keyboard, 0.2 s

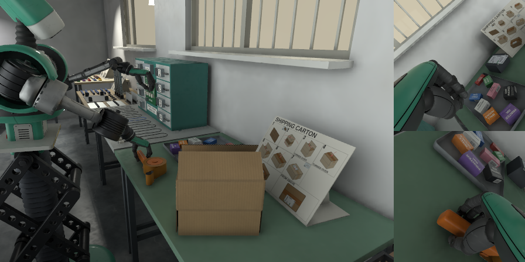R -273 559 1241, 0 100 -1, 89 0 45, 26, tips 15 25 125, 21 72 126, 4 60 125, -13 59 122, -28 62 110. L -244 229 1386, 42 91 -4, -90 42 6, 0, tips 9 -42 122, 21 -48 125, 3 -52 126, -12 -51 122, -28 -53 109. Base. Camera 574, 0 31 95, 100 -1 0

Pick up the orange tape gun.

R> x18 thumb 0 -2 0 index 0 -3 0 middle 0 -3 0 ring 0 1 0 little 0 -4 0
